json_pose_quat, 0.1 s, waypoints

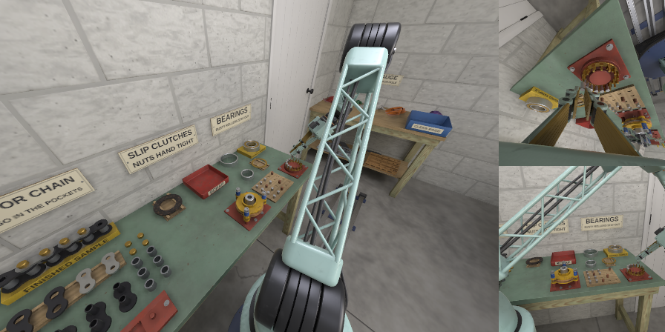R 396 -719 100, 45 46 -76, -71 70 0, 13. Base. Camera 36 144 670, 51 -60 -61, -76 -65 0
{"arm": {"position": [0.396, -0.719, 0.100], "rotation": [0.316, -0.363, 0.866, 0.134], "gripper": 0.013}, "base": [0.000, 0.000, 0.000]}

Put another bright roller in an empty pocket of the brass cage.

{"arm": {"position": [0.396, -0.717, 0.099], "rotation": [0.316, -0.363, 0.867, 0.133], "gripper": 0.009}, "base": [0.000, -0.001, 0.000]}
